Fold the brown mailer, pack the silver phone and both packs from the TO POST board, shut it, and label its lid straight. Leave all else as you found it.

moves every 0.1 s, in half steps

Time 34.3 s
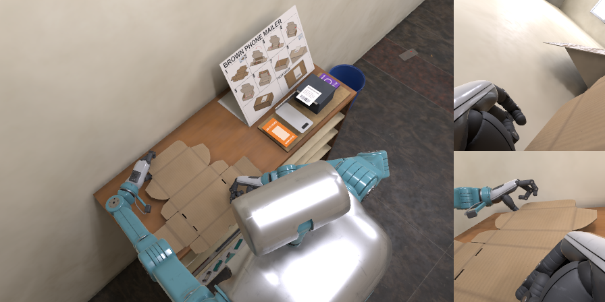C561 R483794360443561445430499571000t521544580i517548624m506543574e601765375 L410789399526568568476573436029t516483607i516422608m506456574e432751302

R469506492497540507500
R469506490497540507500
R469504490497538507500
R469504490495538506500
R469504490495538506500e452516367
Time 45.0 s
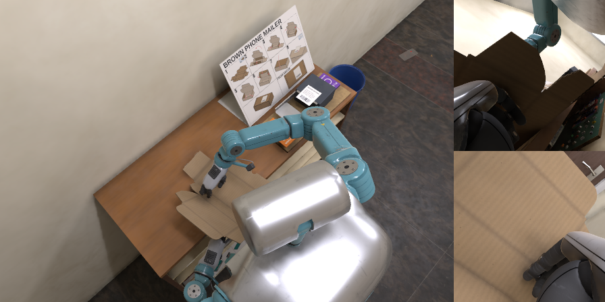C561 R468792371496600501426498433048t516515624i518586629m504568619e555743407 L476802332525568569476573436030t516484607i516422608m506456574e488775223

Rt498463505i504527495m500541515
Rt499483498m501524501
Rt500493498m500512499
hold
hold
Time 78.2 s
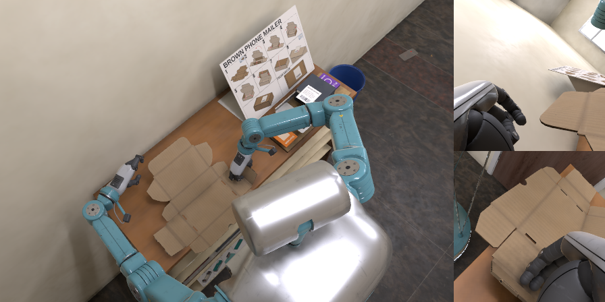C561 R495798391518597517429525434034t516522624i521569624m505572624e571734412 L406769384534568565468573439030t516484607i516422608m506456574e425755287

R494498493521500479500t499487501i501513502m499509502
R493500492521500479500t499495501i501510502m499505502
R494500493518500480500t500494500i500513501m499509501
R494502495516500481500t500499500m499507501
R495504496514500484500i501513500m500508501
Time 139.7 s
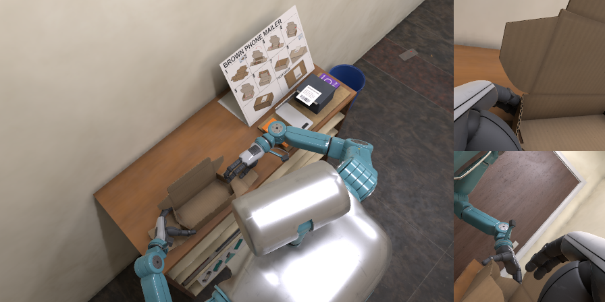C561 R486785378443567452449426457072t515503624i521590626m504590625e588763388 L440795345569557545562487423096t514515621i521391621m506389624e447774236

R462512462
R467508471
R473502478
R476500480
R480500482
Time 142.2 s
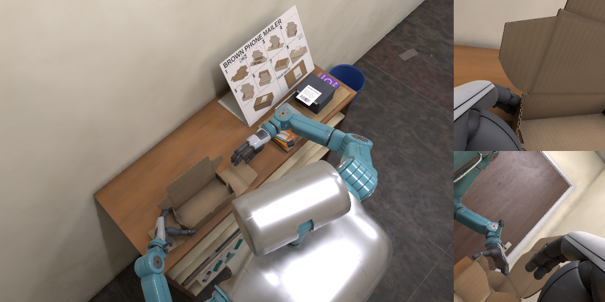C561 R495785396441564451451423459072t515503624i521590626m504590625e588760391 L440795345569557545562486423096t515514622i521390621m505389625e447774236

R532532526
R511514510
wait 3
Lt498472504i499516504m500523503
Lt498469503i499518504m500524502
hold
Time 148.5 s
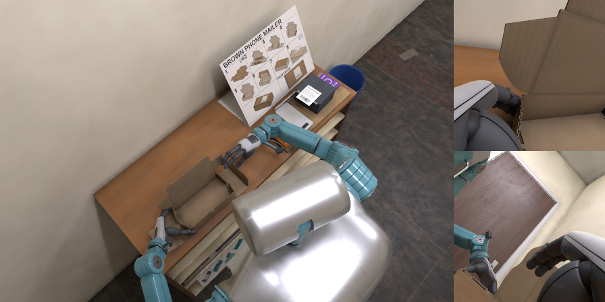C561 R484781390435550443462413467086t515495624i521596626m504596625e578766388 L440795345569557545562487423096t515515622i521391621m505389625e447774236

R498488499t500502500 Lt499473503i500517504m500524502
R494488495 Lt498472503m500525502
R492486494t501503500
R491484491t501503500 Lt498472503i499517504
R488484492 Lt498474503m500523502
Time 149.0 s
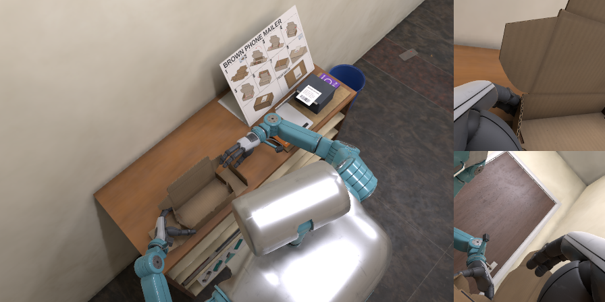C561 R483778389435550443462413467084t515497624i521596626m504596625e578766388 L440795345569557545562487423096t515514622i521391621m505389625e447774236

R489486490 Lt498478503i499514504
R489486490t500502501 Lt498480503i499513504
R487488490 Lt498481503i499512504m500522503
R487488490 Li499512503
R490492493 Lt497483503i500511503m500521503
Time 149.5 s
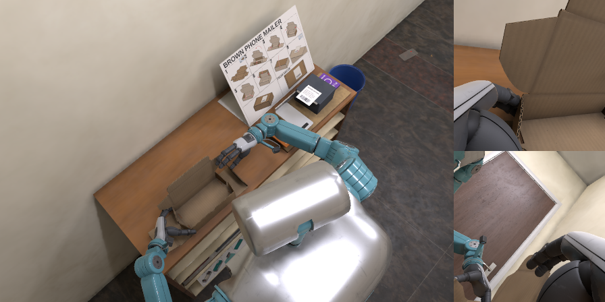C561 R480774387435550443462414467083t516498625i521596626m504596625e577766388 L440795345569557545562487423096t515514622i521391621m505389625e447774236

Lt498484503i500510503
Rt499500500 Lm499520502
Rt500499499 Lt498475503i499514503m499522502
Lt498471504i499517504m499523502
Rt500499500 Lt498471504m500524502
hold
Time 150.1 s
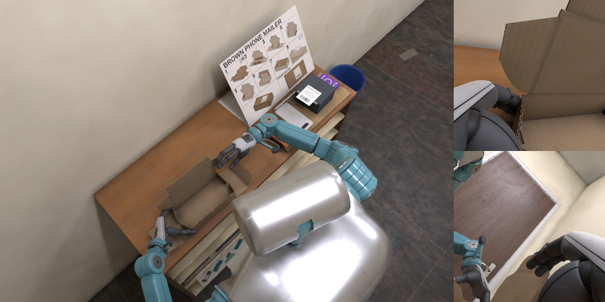C561 R479774386435550443463413467083t515498624i521596626m504596625e577766388 L440795345568557546562487423096t514515622i521392621m505390625e447774236

R502500501
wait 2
Lt498474503i499514503m499523502
Lt498477503i499513503m499522502
Lt498479503i499512503m500521502
R505500504503500495500t500503500i500497500m500496500 Lt498481503i499511503
R519500511511500485500t500504500i500496500e526472524 Lt498482503
R531498519520500476500 Li499511503
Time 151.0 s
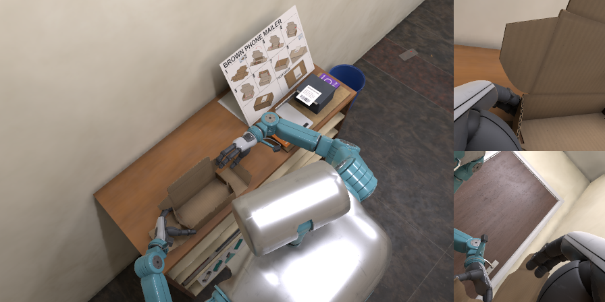C561 R481774387437555445458416464078t515500625i521593626m504593625e580764390 L440795345569557545562486423096t514515622i521391621m505389625e447774236

R534498523524500472500t500504500i500498500m500498500 Lt498483503i499510503m499521502
R529500518526500473500t500499500i500501500 Lm499520502
R521504512524500472500t500503500i500496500m500495500 Lt498481503i499511503m500521502
R513508506524500472500 Lt499472504i499516504m500524502
R506510501524498472500 Lt499471503i499517504
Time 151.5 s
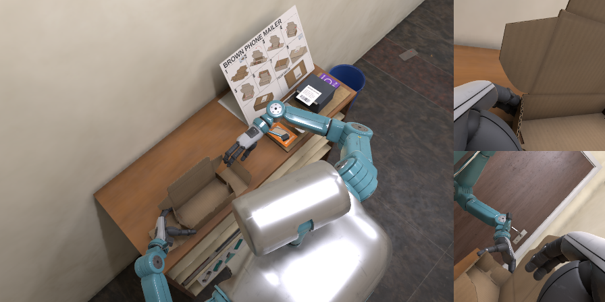C561 R488775392455580460440440448070t515504625i521589626m504588625e587752398 L440795345569557545562487423096t514515622i521391621m505389625e447774236

R504512497524498474500t500501500i500501500m500499500
R504514497524500474500t500510500i500494500m500496500
R504514497524500472500t500499500i500500499m500499500
R501514498526500473500t500502500i500499500m500499500 Lt498476503i499515503m499522502
R502514496526500473500t500498499m500502500 Lt498479503i499513503
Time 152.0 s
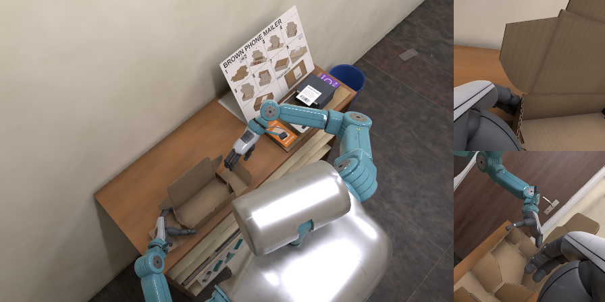C561 R490780392478595480428470437064t515507625i521587625m504585625e585746404 L440795345569557545562487423096t514514622i521391621m505389625e447774236

R502516496524500474500 Lt498481503
R502516496524500474500t500499500m500501500 Li499512504
R502516496524500472500 Lt498482503
R500518496524500474500t500501500i500499500m500499500
R499524497518500480500 Lt499482503i500511503m500521503
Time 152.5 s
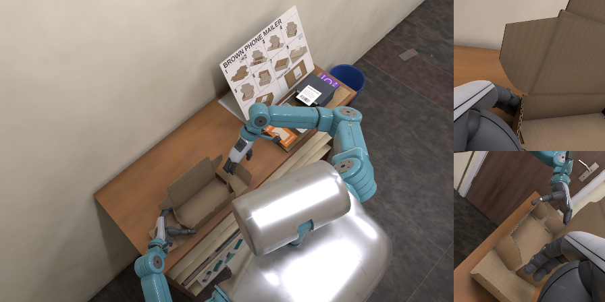C561 R492785392503600502425503434064t515507624i521586626m504586625e577744407 L440795345569557545562487423096t514515622i521391621m505389625e447774236

R499528497510500487500 Lt499481503m500521502
R499536497504500495500 Lt499472503i499517503m500524502
R497542496499500502500m500499500 Lt498471503i499517504
R497544496496500503500e505510494 Li499517504
R496538498498500504500 Lm499525502
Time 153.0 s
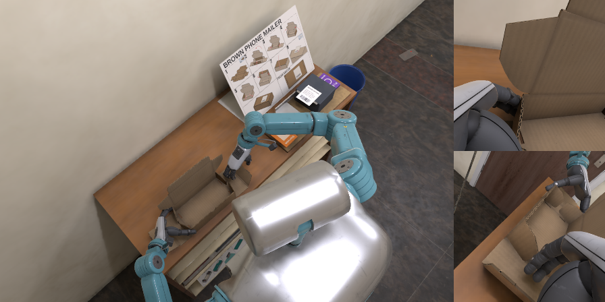C561 R491794391507600506425509434062t516509624i521586626m504585625e575746406 L440795345569557545562487423096t514514622i521391621m505389625e447774236

R498528499500500500500 Lt498476503i499515504m499522502
R498522499504500497500 Lt498479503i499513503
R498518499504500495500 Lt498481503
R500516500 Lt499482503i499512504
R502516501502500496500
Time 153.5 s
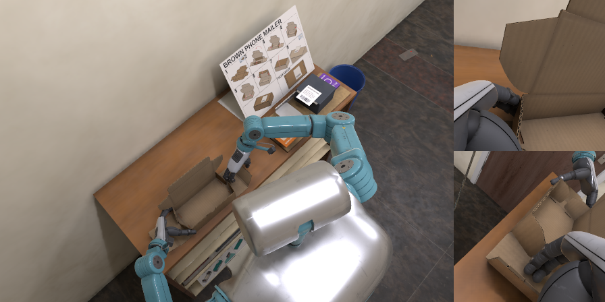C561 R491798391507599507425510434061t516509624i521585625m504584625e574748405 L440795345568557546562487423096t514514622i521391621m505389625e447774236

Rm500501500 Li499511503m500522503
Lt500483503m500521503
R502516501504500495500 Lt500484503i499510503m500520503
Rm500502500 Lt500476503i499514503m499523502
Lt500472503i499518504m499525502
Rm499502500 Lt500476504i499515504m499519503
Lt500491502i500506502m500509502
Rm499503500 Lt500501500i500499500m501500500
Lt500501499i500499499m500499499
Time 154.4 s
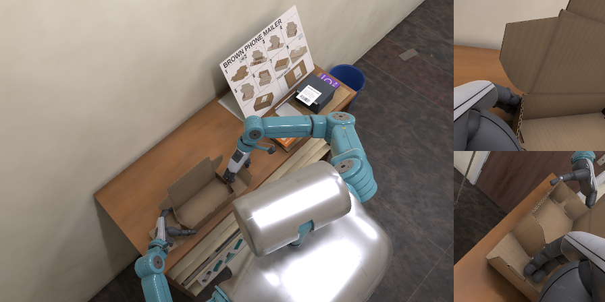C561 R491798391507600507425509434061t516509624i521584625m504584625e574748405 L440795345568557546562487423096t514515622i521389621m506387625e447774236

Lt500502499i500499499m500499499
Lt500501499i500498499m500499499
Ri499502500 Lt500504497i499496497m499496497
Ri499503500 Lt499506496i499492495m499494494
Rm500502501 Li499492494m498496495
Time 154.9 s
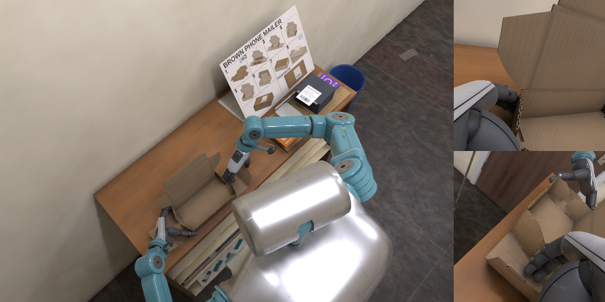C561 R490798390507600507425510434061t516509624i521584625m503585625e574748405 L440795345569557545562486423096t513522618i521383617m505382621e447774236

Rm501502501 Lt502503497i500493495m499500498
Li500496498
Lt502500500i500502502m500502501
Ri499503500 Li500504504
Ri499504500m501501501 L503500504500498500500t501498501i500502500
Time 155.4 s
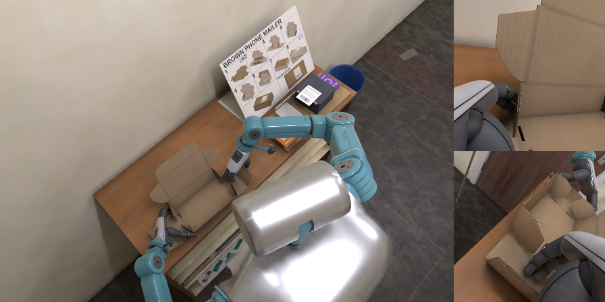C561 R490798391507599507425510434061t516509624i521584625m504586625e574748405 L440795345569557545562486423096t514525615i521377614m504382619e447774236

L506500505t501490505i500504502m500504501
L511500510500496500500t502482507i500508503m500506501
L513500510t503475509i500513506m500509502
Ri499505500 L515502511500496500500i500512505m500508502
L515502511t504485504m500509502
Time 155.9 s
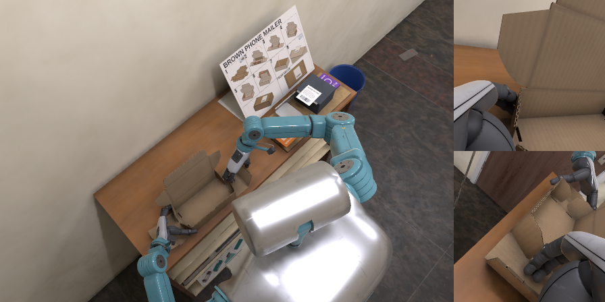C561 R490798391507599507425510434060t516509624i521583625m504584625e574748405 L441795346567557547564486425096t512514620i520387618m504386619e449775237

L513502510i500504501m500509502
Rm501503501 L511502510501498498500t506490503i500501501m501510503
Ri499507500m500504501 L510502507t506493503i500500501m501508503
Lt505495502i500499501m500506503
L505502503498500499500t503499500i500497499m500505502
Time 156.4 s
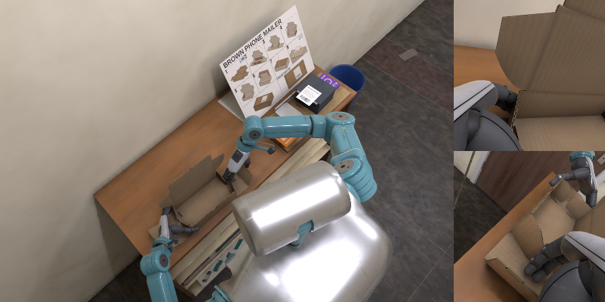C561 R491798391507599507425510434060t516509624i521583625m504584625e574748405 L442795347566557548565487425096t514514621i520386618m504385620e450776237

Ri500508501m500504501 Lt502502499i501496498m500505502
Rm500505501 Lt502504499i501496498m500504502
Li501501500m500505502
Lt502497501i500506503m500508502
Ri500509499 Lt502490503i500509504m501510502
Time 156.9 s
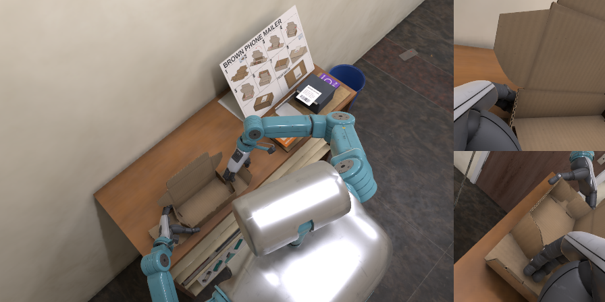C561 R491798391507599507425510434061t516509624i521583626m504586626e574748405 L443795347566557549566487426096t515518619i521384617m504385621e450776237

Lt501489503i500507503
Li500505502m501510502
Ri500509499 Lt500492502
hold
Ri501509500 Li500504502m500510503
R504512500501500498500t500501500i501502500m500500501 L504502502m500511503
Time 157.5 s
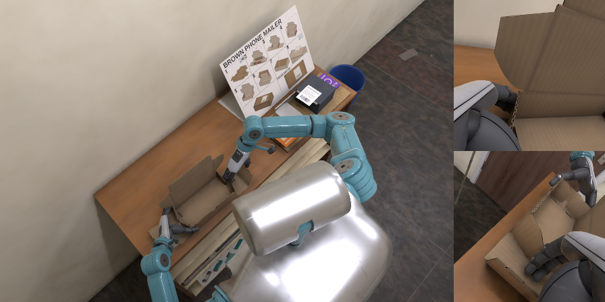C561 R491798391507599507425510434062t516509624i521585625m504586625e574748405 L443795347566557549566487426096t514514620i521388619m504386621e450776237

R505506503497500501500m500499500 L504506502
R506498505493500506500t500506500i500495500m500495500 L504508502
R507488508489500510500i500489500m500489500 L504508502
R506480510483500516500t499505500i500489500m500495500 L502506501
R507480508478500523500t499504500i500495500m500495500
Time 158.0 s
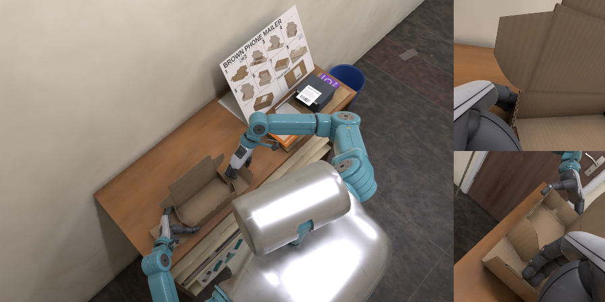C561 R492796392499600498425498434048t515514624i521576625m504578625e579747404 L443796347566557549566487426096t516514621i521388619m505387622e450776237

R507480508476500526500t500508500i500493500m500492500
R508482511476500526500t500511500i500489500m500488500
R506486507481500522500t500511500i500493500m500490500 L500506500t498493502i500505502
Rt500505500i500495500
Rt500503500
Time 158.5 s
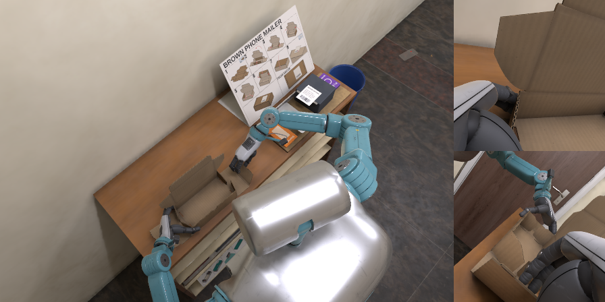C561 R493792393479596482428472437025t515526624i521566625m504565625e586748402 L443796348566557549566487426096t516515621i521388619m505387622e450776237

Rt500499500i500499500
Rt500505499i500497499m500498499
Rt500502500i500497500m500497500
Rt500504500i500496500m500495500
Rt500503500i500497500
Rt500504500i500496500m500495500
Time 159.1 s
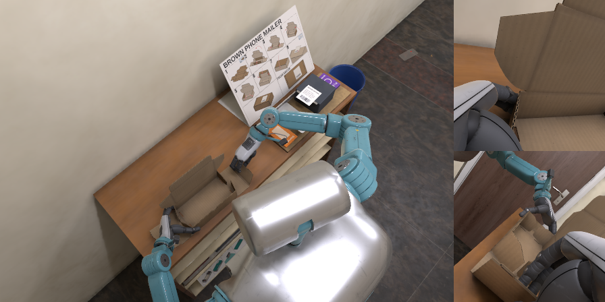C561 R492792393480596482428473436015t515531624i521561625m504560625e586748402 L443796348566557549566487426096t516515621i522388619m505387622e450776237

Rt500504500i500496500m500495500
Rt500504500i500496500m500495500
Rt500504500i500495500m500495500
Rt500504500i500496500m500495500
Rt500504500i500495500 Lt497492501m500510502
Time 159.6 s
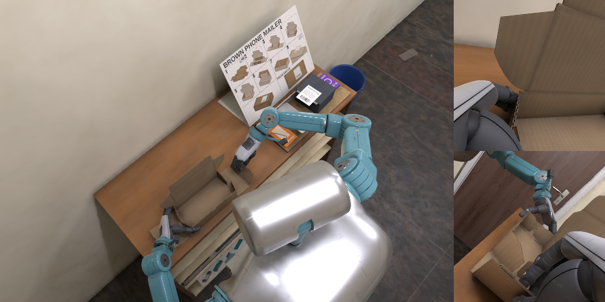C561 R492792393480596482428473436003t516536624i521554625m504553626e586748402 L443796348566557549566487426096t516515621i522388619m505387622e450776237

Rt500501500i500498500m500499500
Rt500507498i499496498m500498498
R499502502t501513495i499493496m500496497
Rt502516494i499491496m500494497
hold
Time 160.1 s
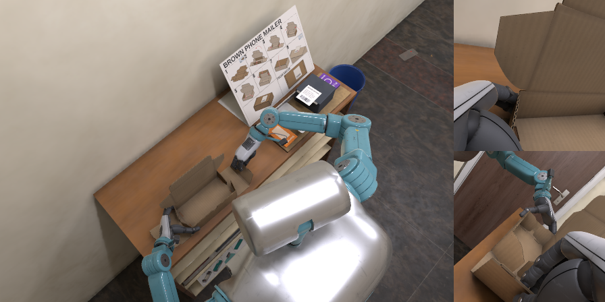C561 R492792393479596482428472436000t516539624i521552625m504552625e586748402 L443796348566557549566487426096t516514621i522388619m505387622e451776237

Rm500493497 Lt497493502i499506502m500511503
hold
Rt501515494
hold
R496496498504502497500
R492488494509502491500
R487482490513500486500
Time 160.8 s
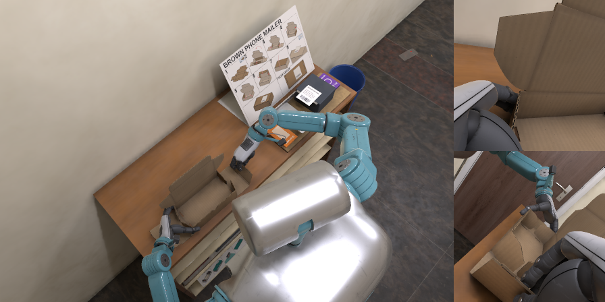C561 R491791392483598486426478436000t515539624i521552625m503552625e585747403 L443796348566557549566487426096t515515621i522389620m506387622e451776237

R484482488514500484500
R484482486512500484500
R484482486515500483500
R483484485515500483500
R483484485515500483500
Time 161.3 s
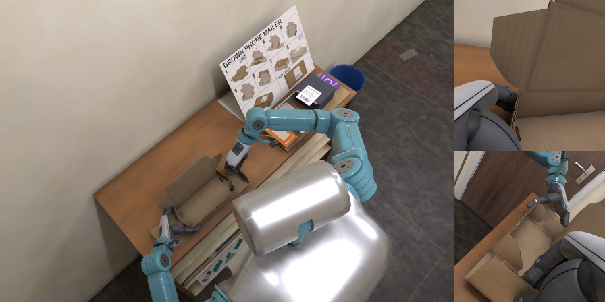C561 R488787389499600499425499434000t515539623i521552625m503552625e576745406 L443796347566557549566487426096t515515621i522388619m506387622e450776237

R486488487513500486500
R492492494
hold
hold
hold
R493502492507500490500 Lt500491502i500507503m498511502
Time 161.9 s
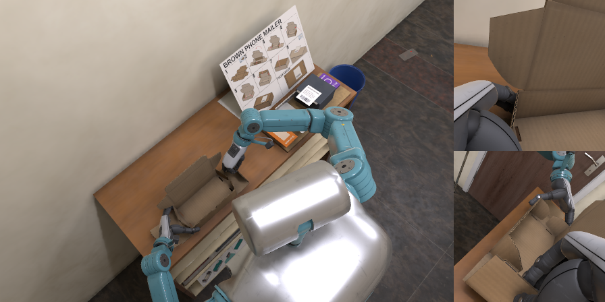C561 R487785388504600504425505434000t515539623i521552625m503552626e571744407 L443796347566557549565487426096t514516620i521388619m506387623e450776237

R484504486516500481500
R479504483520500476500
R479502483520500476500
R480500482521500479500
R478500481521500479500
